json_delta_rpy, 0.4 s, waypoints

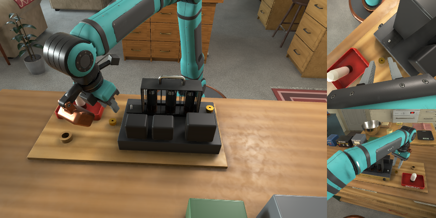R 661 -221 99, -34 12 -93, 33 94 0, 35. Base. Camera 1117 36 547, -72 -14 -68, -21 98 2

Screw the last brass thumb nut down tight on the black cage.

{"arm": {"position": {"x": -0.8, "y": -4.2, "z": -70.4}, "rotation": {"roll": 0.5, "pitch": 1.6, "yaw": -1.5}}}
